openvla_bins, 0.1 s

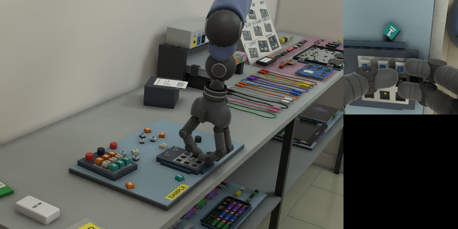R 81 115 1397, -15 90 42, 82 35 -45, 3, tips 0 -15 160, 15 14 161, -15 7 158. Base. Camera 654, 7 -93 -37

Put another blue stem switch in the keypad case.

128 129 128 128 128 128 0 128 126 129 128 131 130 128 128 128 128 128 128
